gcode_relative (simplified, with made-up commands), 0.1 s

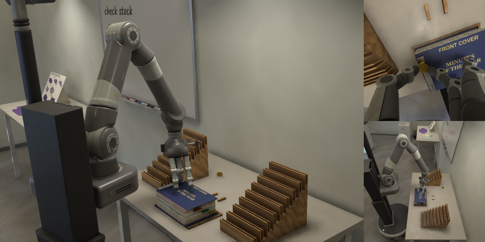R 458 8 112, -3 -5 -100, -60 -80 5, 19, tips 0 -25 175, 30 103 173, 0 17 176, -30 95 176. Base. Camera -778 -1152 861, 71 64 -28, 66 -75 -6

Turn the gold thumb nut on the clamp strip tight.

G91 G1 X0.0 Y0.0 Z0.0 A0.0 B0.0 C-0.5 S3.9
